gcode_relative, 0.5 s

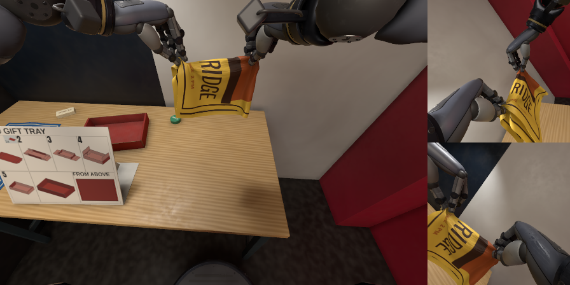R 521 -84 1284, 46 11 -88, 85 23 47, 0, tips 15 38 125, 21 52 126, 3 51 127, -13 47 122, -28 49 109. L 514 78 1285, 30 -36 -88, -57 67 -47, 0, tips 16 -40 125, 24 -53 127, 4 -52 126, -13 -47 122, -28 -49 109. Base. Head 0 49. Camera 127 0 1441, 66 0 -75, 0 -100 0

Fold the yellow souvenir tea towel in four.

G4 P0
